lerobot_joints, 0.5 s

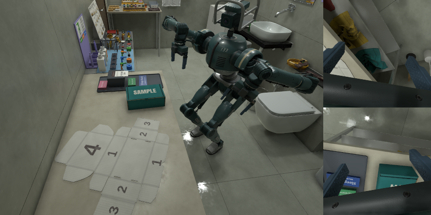R joints 118 19 -90 90 -63 98 -106, 416 -29 1005, 0 0 -100, 0 100 0, 110. L joints 52 97 -30 116 -73 86 -136, 375 402 953, 32 -20 -93, -30 91 -30, 110. Torso joints 246. Base. Camera 1056 818 1525, -40 -65 -65, -86 51 2
{"right_j1.pos": 117.9, "right_j2.pos": 18.5, "right_j3.pos": -90.2, "right_j4.pos": 90.3, "right_j5.pos": -63.3, "right_j6.pos": 98.2, "right_j7.pos": -106.2, "right_grip.pos": 100, "left_j1.pos": 51.8, "left_j2.pos": 96.9, "left_j3.pos": -30.2, "left_j4.pos": 115.9, "left_j5.pos": -73.1, "left_j6.pos": 85.7, "left_j7.pos": -135.6, "left_grip.pos": 100, "t1.pos": 246.3, "forward.pos": 0.0, "left.pos": 0.0, "turn_left.pos": 0.0}

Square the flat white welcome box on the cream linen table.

{"right_j1.pos": 117.9, "right_j2.pos": 18.5, "right_j3.pos": -90.2, "right_j4.pos": 90.4, "right_j5.pos": -63.3, "right_j6.pos": 98.2, "right_j7.pos": -106.2, "right_grip.pos": 100, "left_j1.pos": 69.1, "left_j2.pos": 86.4, "left_j3.pos": -47.4, "left_j4.pos": 116.6, "left_j5.pos": -81.9, "left_j6.pos": 84.2, "left_j7.pos": -133.4, "left_grip.pos": 100, "t1.pos": 246.6, "forward.pos": 0.0, "left.pos": 0.0, "turn_left.pos": 0.0}
